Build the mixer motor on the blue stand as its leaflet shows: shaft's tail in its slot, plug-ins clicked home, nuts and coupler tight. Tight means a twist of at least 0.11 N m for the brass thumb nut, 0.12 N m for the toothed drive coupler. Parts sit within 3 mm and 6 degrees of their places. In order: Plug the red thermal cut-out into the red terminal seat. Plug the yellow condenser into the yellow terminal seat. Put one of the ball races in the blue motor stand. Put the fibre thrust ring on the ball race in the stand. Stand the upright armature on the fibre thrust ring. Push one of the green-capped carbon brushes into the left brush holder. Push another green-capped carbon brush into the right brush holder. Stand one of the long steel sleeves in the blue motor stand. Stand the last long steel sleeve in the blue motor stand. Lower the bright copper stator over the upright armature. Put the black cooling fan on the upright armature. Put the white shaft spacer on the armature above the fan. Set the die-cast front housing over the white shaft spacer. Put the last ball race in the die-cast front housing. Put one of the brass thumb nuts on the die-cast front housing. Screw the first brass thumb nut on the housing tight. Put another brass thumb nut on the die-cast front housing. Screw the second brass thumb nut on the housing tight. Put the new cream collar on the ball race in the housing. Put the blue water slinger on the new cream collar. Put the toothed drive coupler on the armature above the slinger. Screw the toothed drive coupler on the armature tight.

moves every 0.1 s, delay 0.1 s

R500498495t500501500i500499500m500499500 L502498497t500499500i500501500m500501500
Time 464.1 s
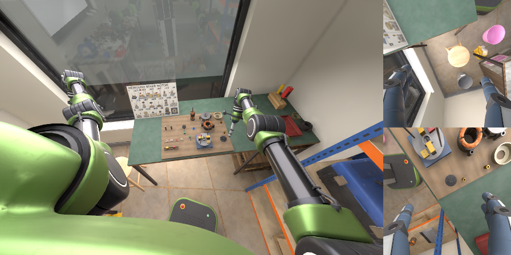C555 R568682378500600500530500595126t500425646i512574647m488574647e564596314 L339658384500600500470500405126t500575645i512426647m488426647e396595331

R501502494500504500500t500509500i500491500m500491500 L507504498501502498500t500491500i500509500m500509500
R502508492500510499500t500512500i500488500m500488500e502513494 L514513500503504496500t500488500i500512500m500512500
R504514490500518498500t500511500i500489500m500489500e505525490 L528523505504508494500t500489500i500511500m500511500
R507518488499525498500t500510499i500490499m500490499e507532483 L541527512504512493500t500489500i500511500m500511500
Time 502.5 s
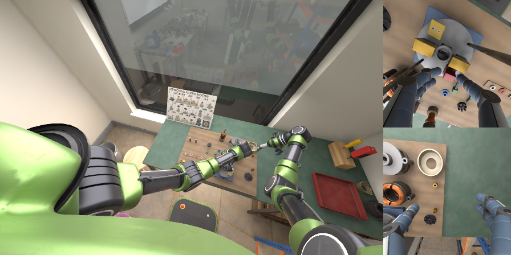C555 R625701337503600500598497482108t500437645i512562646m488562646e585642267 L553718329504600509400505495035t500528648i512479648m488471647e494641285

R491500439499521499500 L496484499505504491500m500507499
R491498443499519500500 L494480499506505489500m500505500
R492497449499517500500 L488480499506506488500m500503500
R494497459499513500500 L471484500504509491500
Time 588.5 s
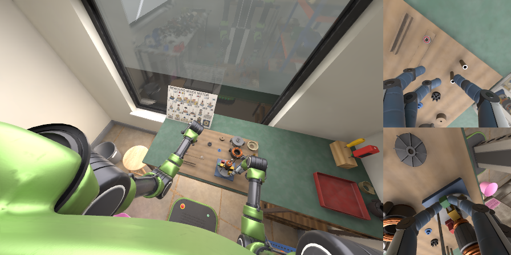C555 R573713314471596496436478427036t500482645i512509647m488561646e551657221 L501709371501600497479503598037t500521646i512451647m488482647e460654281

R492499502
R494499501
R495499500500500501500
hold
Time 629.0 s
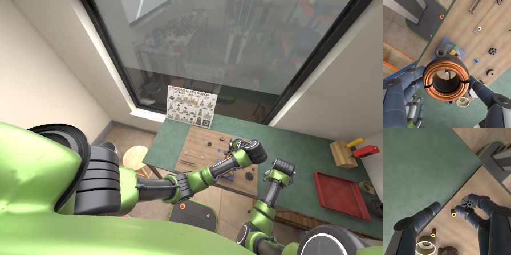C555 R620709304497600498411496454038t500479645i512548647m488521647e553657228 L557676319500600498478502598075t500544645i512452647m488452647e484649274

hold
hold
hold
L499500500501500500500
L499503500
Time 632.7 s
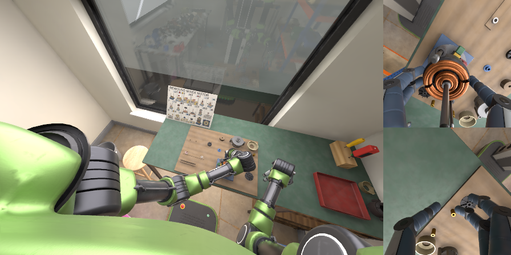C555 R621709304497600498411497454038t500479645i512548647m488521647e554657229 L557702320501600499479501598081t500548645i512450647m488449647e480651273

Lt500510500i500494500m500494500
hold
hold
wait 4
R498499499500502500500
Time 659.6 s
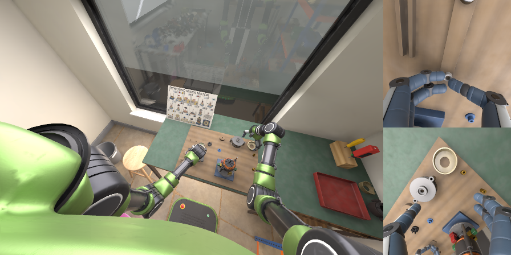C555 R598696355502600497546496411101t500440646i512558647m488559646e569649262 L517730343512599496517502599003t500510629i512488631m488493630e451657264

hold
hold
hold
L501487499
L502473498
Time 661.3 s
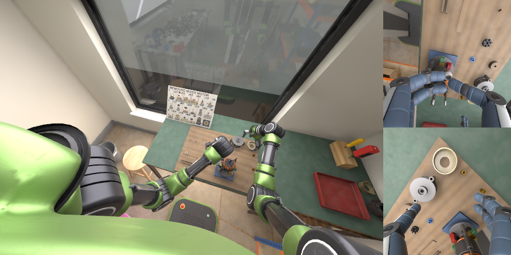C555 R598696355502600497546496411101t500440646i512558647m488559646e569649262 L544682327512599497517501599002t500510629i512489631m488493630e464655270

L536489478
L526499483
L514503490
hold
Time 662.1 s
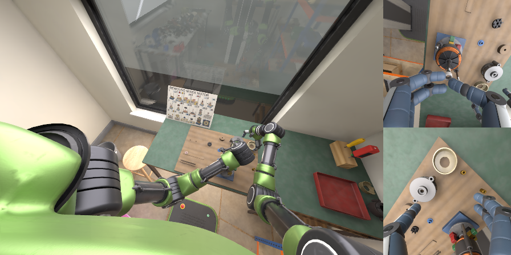C555 R598696355502600497546496411101t500440646i512558647m488559646e569649262 L559678318512599497518501598002t500510629i512489631m488493630e474653272

L498506500
L498509499
L499508499
L499507499
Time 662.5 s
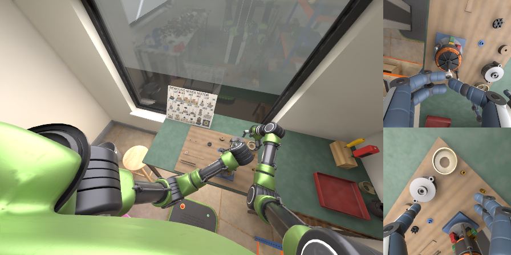C555 R598696355502600497546496411101t500440646i512558647m488559646e569649262 L558680318512599497518501598002t500510629i512489631m488493630e473653271

L498506499
hold
hold
hold
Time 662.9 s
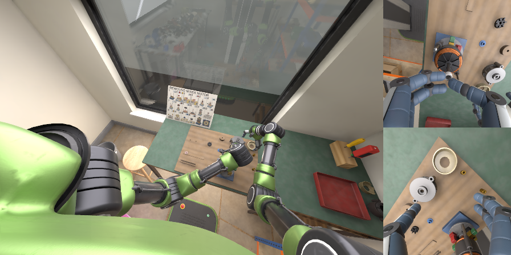C555 R598696355502600497546496411101t500440646i512558647m488559646e569649262 L558682318512599497518501598002t500510629i512489631m488493630e473653271

hold
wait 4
L498509499
L498518499
L498523499
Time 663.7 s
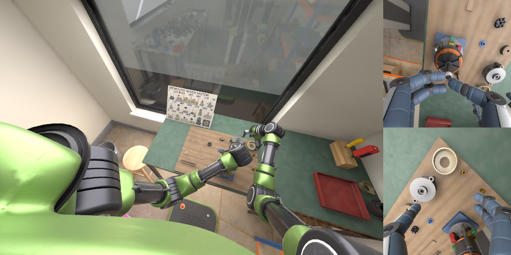C555 R598696355502600497546496411101t500440646i512558647m488559646e569649262 L558683318512599497518501598002t500510629i512489631m488493630e472653271

L499520499
L499516499
L499512499
L498509499
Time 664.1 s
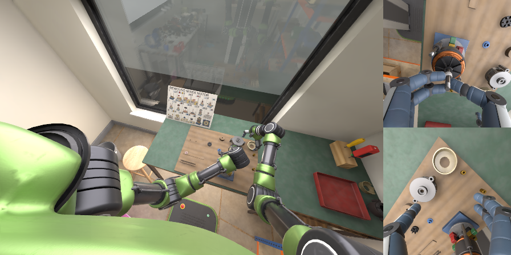C555 R598696355502600497546496411101t500440646i512558647m488559646e569649262 L558690318512599497518501598002t500510629i512489631m488493630e471654270

L498506499
hold
hold
hold
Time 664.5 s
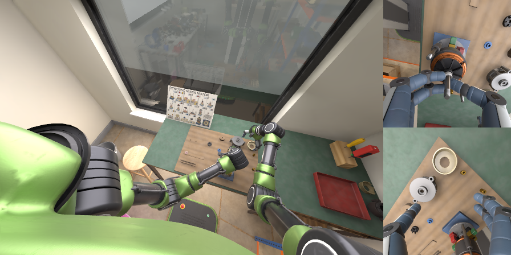C555 R598696355502600497546496411101t500440646i512558647m488559646e569649262 L558693318512599497518501598002t500510629i512489631m488493630e470654270

Lt500499500i500503499
Li500501500
L499500500t500501500i500499500m500499500
Lt500502500i500497500m500497500
Lt500504500i500496500m500496500
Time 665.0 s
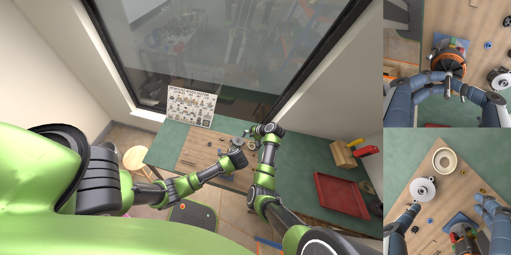C555 R598696355502600497546496411101t500440646i512558647m488559646e569649262 L558693318512599497518501598002t500511630i512489631m488493630e470654270

Lt500505500i500495500m500495500
Lt500508500i500494500m500491501
Lt500506500m500492501
hold
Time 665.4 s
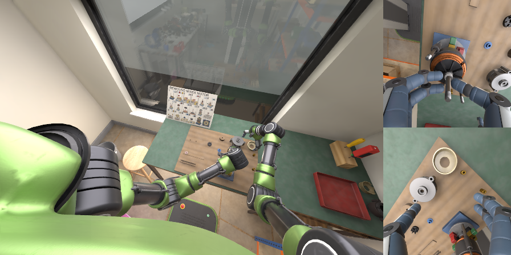C555 R598696355502600497546496411101t500440646i512558647m488559646e569649262 L558693318512599497518501598014t500516630i512484631m488487630e470654270

Li500499499m500497500
hold
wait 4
L499496499
L499492499
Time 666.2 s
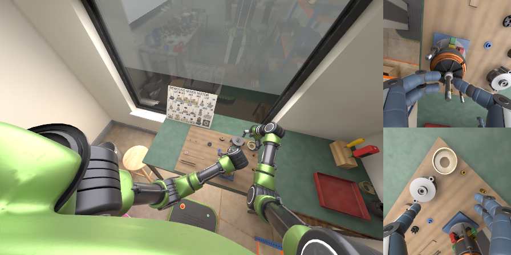C555 R598696355502600497546496411101t500440646i512558647m488559646e569649262 L558693318512599497518501598022t500520630i512481630m488481631e470654270

L499485499
L499480499
L499471499
L498467499
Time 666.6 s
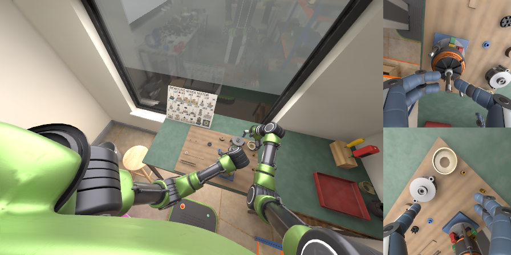C555 R598696355502600497546496411101t500440646i512558647m488559646e569649262 L558689318512599497518501598022t500520630i512481630m488481631e471654270

L499473499
L498486499499500500500
hold
hold
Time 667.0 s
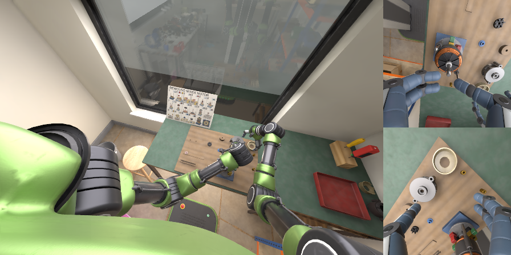C555 R598696355502600497546496411101t500440646i512558647m488559646e569649262 L558680318512599497518501598022t500520630i512481630m488481631e473653271

L499499499
hold
L493497502t500505500i500495500m500495500
L481494506
L465493513500500501500
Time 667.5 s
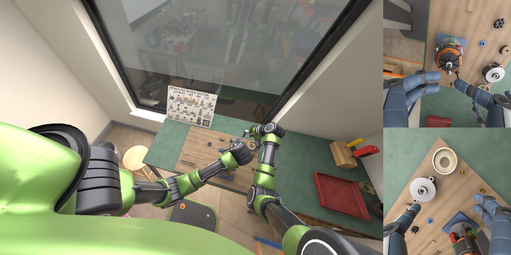C555 R598696355502600497546496411101t500440646i512558647m488559646e569649262 L558680318512599496518502598024t500521630i512480630m488480631e473653271

L450494519501500502500
L441499522501500503500
L436506523500500503500
L436513523500500504500
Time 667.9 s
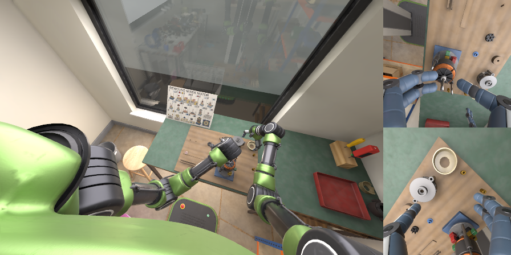C555 R598696355502600497546496411101t500440646i512558647m488559646e569649262 L543678324510599496518502598031t500525630i512476630m488476631e464655270

L438520523500500504500
R498501504500503500500 L440526522
R494505511500508500500 L442531522501500503500
R490512521501516500500 L444535521501500503500
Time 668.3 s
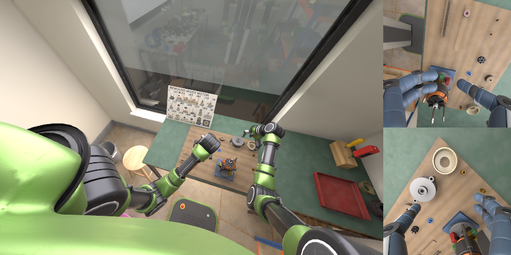C555 R598696355502600497545496411101t500440646i512558647m488559646e569649263 L522684333506600496518503598032t500525630i512476630m488476631e453657265

R486519531501524500500 L447539520501500504500
R484524535501528500500 L450541518501500504500
R484526534502528500500 L455542516
R487524528502524499500 L463538513501500502500
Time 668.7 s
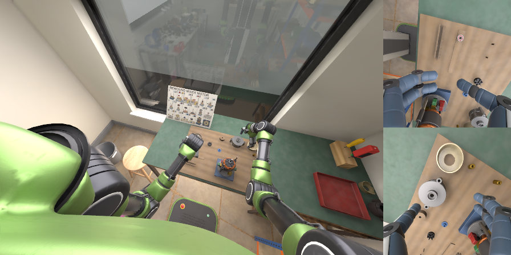C555 R594702364500600496522496403101t500440646i512558647m488559646e568647268 L504697341503600496518503598032t500525630i512476630m488476631e446657259

R491521520502519499500 L472530510501500502500
R494514512502513500500 L482520505
R497508505501507500500 L491511502
L497504500
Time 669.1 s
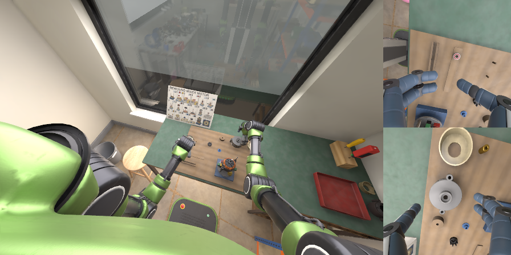C555 R591709372500600498498498400101t500440646i512558647m488559646e567644273 L493709345500600496518503598032t500525630i512476630m488476631e445657255

hold
hold
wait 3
L501499499
hold
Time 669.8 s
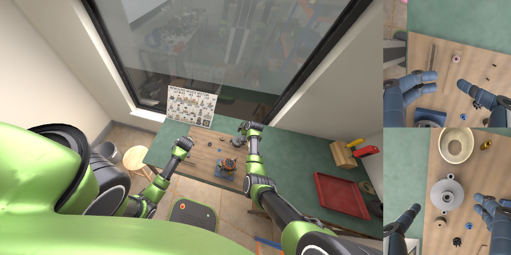C555 R590710373500600498495498400101t500440646i512558647m488559646e566644274 L492710345500600497518503598032t500525630i512476630m488476631e445657255

hold
hold
R500508499
R500518499
R500524499
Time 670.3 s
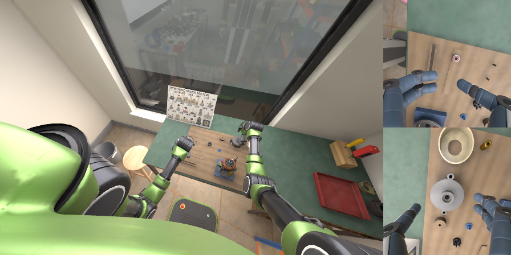C555 R590711373500600498495498400101t500440646i512558647m488559646e566644274 L493710345500600497518503598032t500525630i512476630m488476631e445657255

R500523499
R500518499
R500514499
R499510499
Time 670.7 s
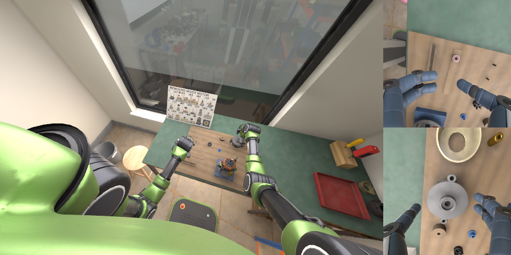C555 R590719373500600498495498400101t500440646i512558647m488559646e567643275 L493710345500600497518503598032t500525630i512476630m488476631e445657255

R499507499
R499504499
R500502499
R500501499
